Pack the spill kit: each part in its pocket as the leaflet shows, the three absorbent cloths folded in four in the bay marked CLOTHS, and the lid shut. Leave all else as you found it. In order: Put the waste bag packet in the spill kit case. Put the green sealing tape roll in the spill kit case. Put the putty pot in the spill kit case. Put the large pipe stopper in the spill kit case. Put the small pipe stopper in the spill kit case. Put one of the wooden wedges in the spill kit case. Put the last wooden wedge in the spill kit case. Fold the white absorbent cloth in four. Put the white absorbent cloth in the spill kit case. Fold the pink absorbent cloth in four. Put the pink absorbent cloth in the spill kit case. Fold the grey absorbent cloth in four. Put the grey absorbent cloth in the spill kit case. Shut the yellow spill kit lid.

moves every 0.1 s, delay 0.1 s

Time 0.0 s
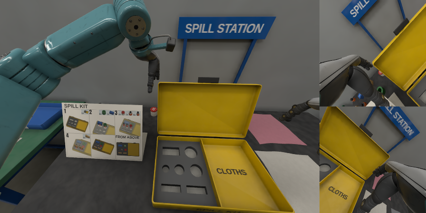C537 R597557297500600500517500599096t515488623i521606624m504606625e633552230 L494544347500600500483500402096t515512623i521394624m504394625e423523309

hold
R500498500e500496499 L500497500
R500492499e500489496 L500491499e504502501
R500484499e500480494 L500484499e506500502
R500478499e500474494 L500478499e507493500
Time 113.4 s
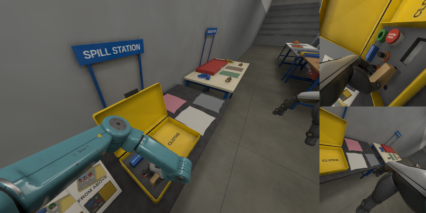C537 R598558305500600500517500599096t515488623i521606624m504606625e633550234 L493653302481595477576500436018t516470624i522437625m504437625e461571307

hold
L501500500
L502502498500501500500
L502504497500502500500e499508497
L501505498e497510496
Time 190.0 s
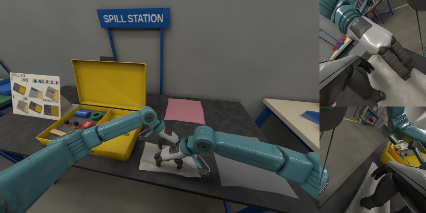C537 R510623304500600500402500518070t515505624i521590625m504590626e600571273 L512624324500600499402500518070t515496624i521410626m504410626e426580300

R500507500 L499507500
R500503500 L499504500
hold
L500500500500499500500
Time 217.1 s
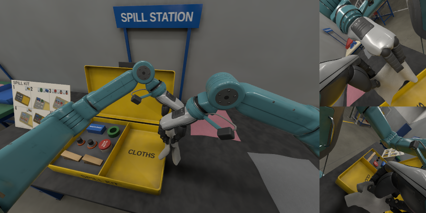C537 R509577304500600500402500518000t514541622i519557625m504556625e599548280 L512577324500600500402500518000t516466625i521451625m504451626e429559310

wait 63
R502501500 L502501500
R505502499 L505502499
R509503498 L509503498
R513504498 L513504498
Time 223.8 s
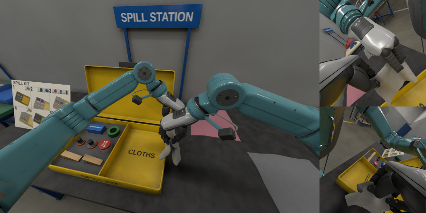C537 R510578304500600500402500518000t514541622i519557625m504556625e600549280 L513578324500600500402500518000t516466625i521451625m504451626e430559310

R516505498 L516506498
R518507497 L518508498
R517511497 L516511498
R514514498 L513513498
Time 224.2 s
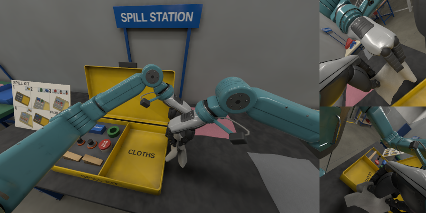C537 R517580303500600500402500518000t514541622i519557625m504556625e605551276 L520580323500600500402500518000t516466625i521451625m504451626e435560310

R508517499 L509517498
R504519499 L504519500
R499520500 L499519501
R495519501 L495519501
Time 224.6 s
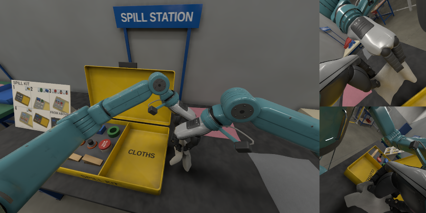C537 R521587302500600500402500518000t514541622i519557625m504556625e608555272 L524587323500600499402500518000t516466625i521451625m504451626e437563309

R490516502 L490517501
R486513503 L486514502
R483511503 L483510503
R481509503 L481509504
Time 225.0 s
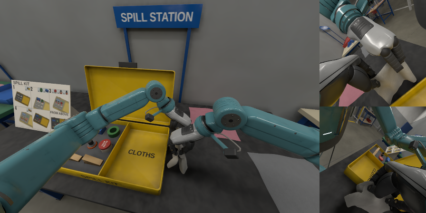C537 R517594303500600500402500518000t514541622i519557625m504556625e606559273 L520594323500600500402500518000t516466625i521451625m504451626e433567308

R481507503 L481508504
R481507503 L481507503
R481507504e486501509 L481506503
R481506504 L481506504
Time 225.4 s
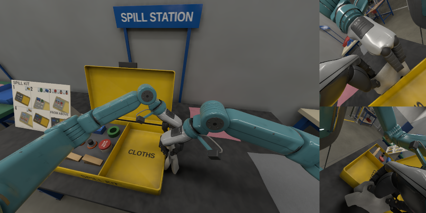C537 R509598305500600500402500518000t514541622i519557625m504556625e599561278 L512598325500600500402500518000t516466625i521451625m504451626e426569306

R481505504 L481506504
R481505503 L481505503500500500500
R481504503 L480504503
R480503503 L480504504
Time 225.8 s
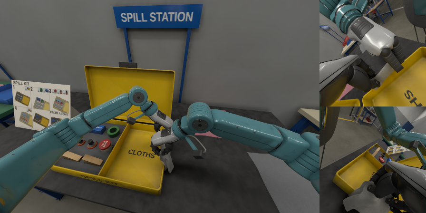C537 R501600306500600500402500518000t514541622i519557625m504556625e592562281 L504600326500600500402500518000t516466625i521451625m504451626e419571304

R480503504 L480503504
R480503504 L480503504
R480503504 L480503504e484497495
R480503503 L480503504e484496494
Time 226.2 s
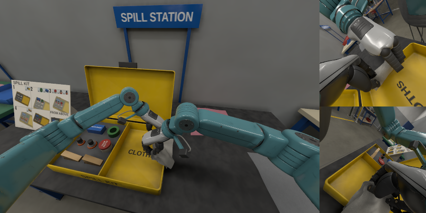C537 R492602308500600500402500518000t514541622i519557625m504556625e584562285 L495602328500600500402500518000t516466625i521451625m504451626e413571301

R481503503 L481503503
R481503503 L481503503
R480504504 L480504504
R480505504 L480505504
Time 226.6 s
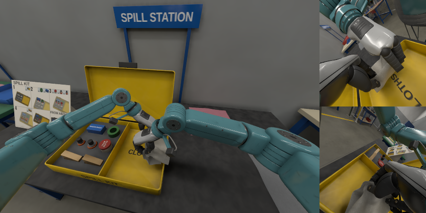C537 R484603309500600500402500518000t514541622i519557625m504556625e576563287 L487603330500600500402500518000t516466625i521451625m504451626e406570298

R482508503 L481508503
R483510503 L483510503
R485513503 L485513503
R486515503 L486515503
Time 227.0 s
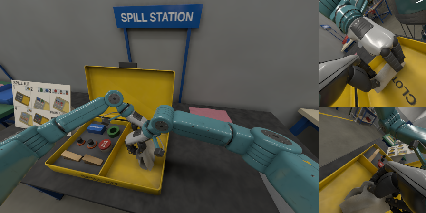C537 R476606311500600500402500518000t514541622i519557625m504556625e568564288 L479606331500600500402500518000t516466625i521451625m504451626e401571295

R488516502 L488516503
R489516502 L488516503
R489517502 L489517502
R489517502 L489517502
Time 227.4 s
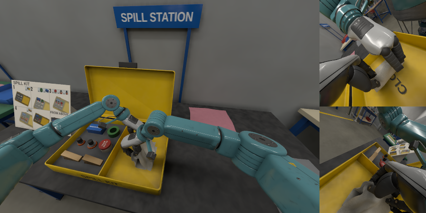C537 R470613312500600500402500518000t514541622i519557625m504556625e562568287 L473613332500600500402500518000t516466625i521451625m504451626e399572292

R489517501e489505499 L490518502
R490517502 L490517502
R492514502 L492515501
R494512501 L494511501
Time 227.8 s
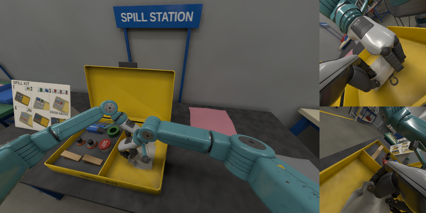C537 R466620313500600500402500518000t514541622i519557625m504556625e557570286 L469620333500600500402500518000t516466625i521451625m504451626e397574289

R496508500 L496508500
R498506500 L497506500
R500505501 L499504501
hold
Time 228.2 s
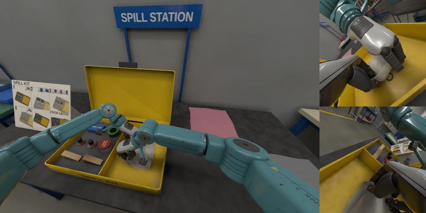C537 R463623313500600500402500517000t514541622i519557625m504556625e555572286 L467624333500600500402500518000t516466625i521451625m504452626e396575289

Ri501478490
hold
Rt505524488i501479490 Lt504464484i497522489
R501501501t503514494i502488495m500496498 L499499501t502475490i498511495m500502497
R499500502500501499500t502493500i502505499m500510500 L497497502t500498498i500488502m500487500
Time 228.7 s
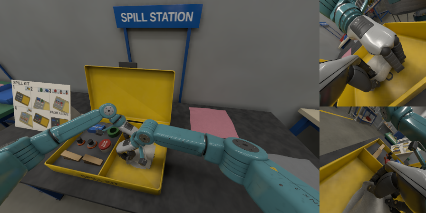C537 R463623313500600500402500517000t514541622i519557625m504556625e555572286 L467624333500600500402500518000t516467625i521451625m504452626e396575289

R497499502t501478502i501518500m500518500 L495496502t500513499i501474501m500476501
R495497501t500475502i500520500m500517500 L494496501t500518500i502473499m500480500
R494495501m500511501 L494496501i501481498m500484499
R494496501t500493500i500505500m500504500 L494496501t500507500i500493499m500492499
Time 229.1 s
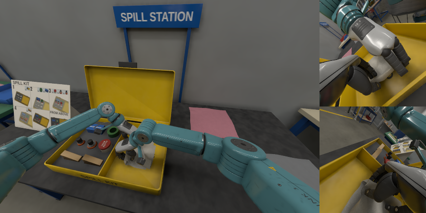C537 R462623313501600500402501518032t515524624i521571625m504572625e553571286 L465622334500600500402500518030t515476624i521431626m504431626e395575288

R495497501 L494497501m500496500
R495496501t500500501 L495496501
R497495501 L497495501
R498493500 L498493501
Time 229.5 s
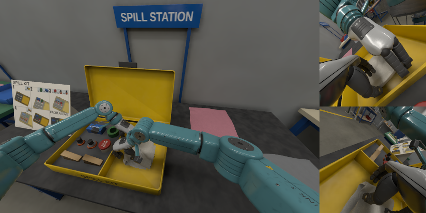C537 R460621314501600500402501518044t515517624i521577625m504576625e550570286 L462621334500600500402500518044t515483624i521423625m504424625e394574288

R499491500 L499491500
R499489500 L500489499
R500485500 L501486499
R502482500e504484505 L502483500
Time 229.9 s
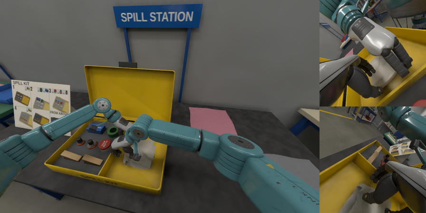C537 R459618314501600500402501518044t515517625i521577625m504576625e550568287 L462617334500600500402500518044t515483624i521423625m504424625e394572288

R504480499e507478507 L503480500
R505478499e508481506 L505478499
R506478499e509487504 L507478499
R507479499e508489503 L507479499
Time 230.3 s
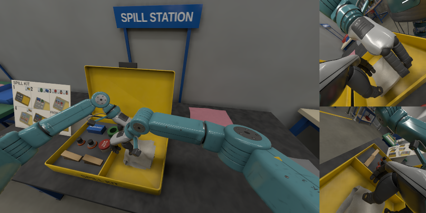C537 R460609314501600501402500518044t515517625i521576625m504576625e553561289 L463609334500600500402500518044t515483624i521423625m504424625e394570290

R506484499e507488503 L506483499
R505489499e506489503 L505489499
Re503493502 L503495499
R501498500
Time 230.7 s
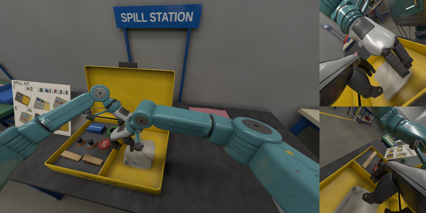C537 R463602313501600500402500518044t515517625i521576625m504576625e556556290 L466602334500600500402500518044t515483624i521423625m504424625e395567292

hold
R500500500
Rt500501499i500499500m500499500 Lt500499500i500501500m500501500
R502500500 L500500500t500496500
R506499499499500501500t500501500i500499500 L500499500t500499500
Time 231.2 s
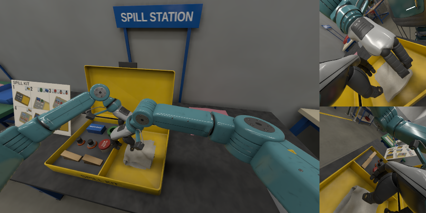C537 R463601313501600500402501518043t515518625i521576625m504576625e556555290 L466601333500600500402500518044t515483624i521424625m504424625e395567292

R511498498 L500498500t500496500i500502500m500501500
R516497497 L500497500t500501500i500501500
R522496496500501500500 L500496500
R528496495 L500496500
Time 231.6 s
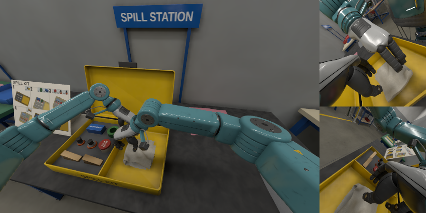C537 R468601312500600499402500518042t515518624i521575625m504575625e561556290 L466600333500600500402500518039t515480624i521425625m504425625e395567292

R532497494500503500500 L500497500500498500500
R533497494500506500500 L500497500500497500500e496495499
R534497493500510500500 L500497500500494500500
R534496494499512499500 L501496500500491500500
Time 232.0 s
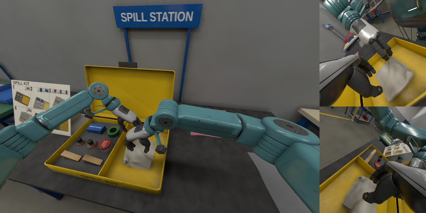C537 R480599310499600500403499523041t515519625i521575625m504575625e574556289 L466599333500600500401500516041t515481624i521425625m504425625e394566292

R534497494499514499500e532494490 L504497500500488500500
R534497494499517500500 L506497499500485500500
R535498494500518500500 L508498499500483500500
R535499496500518499500 L510499499500482500500
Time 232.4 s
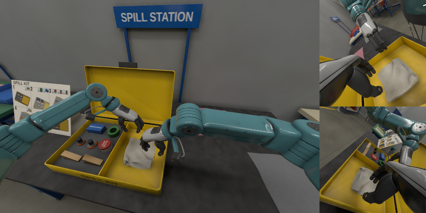C537 R495598307499600500410500543041t515519625i521575625m504575625e589554284 L467598333500600500400500499041t515481624i521425625m504425625e392565290

R535500499499518499500 L512500499500481500500
R535500501499518500500 L512500498500481499500
R536500503500517500500 L513500498501481499500
R536500504500517499500 L513500498500481500500
